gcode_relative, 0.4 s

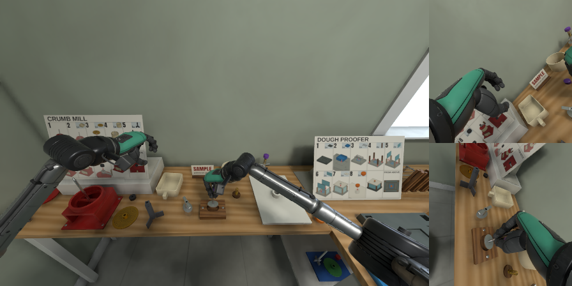R 485 -1 113, -2 0 -100, 60 80 -2, 0, tips 15 39 124, 24 49 125, 6 53 125, -10 41 63, -22 39 58. L 513 222 290, 41 -6 -91, -86 32 -41, 36, tips 15 -21 124, 24 -72 125, 7 -72 125, -10 -40 66, -21 -39 59. Base. Camera 116 -1 595, 84 -1 -54, -1 -100 0

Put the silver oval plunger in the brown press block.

T2 G91 G1 X-14.8 Y-11.2 Z-69.0 A8.1 B1.7 C-13.6 S36.1
